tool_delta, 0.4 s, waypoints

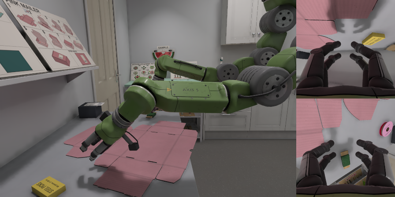R -11 267 989, -36 93 10, -84 -37 40, 55, tips 18 -36 147, 18 35 146, -18 35 146, -18 -35 146. L -179 273 528, -65 71 28, -40 0 -92, 24, tips 18 20 147, 18 -20 147, -18 -20 147, -18 20 147. Base. Camera 1215, -1 22 98, 100 4 0

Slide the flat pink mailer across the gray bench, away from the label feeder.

R486495501503493497501t500500500i500500500m500500500r500500500 L500501500500500500499i500500500m500500500r500500500 B500499500
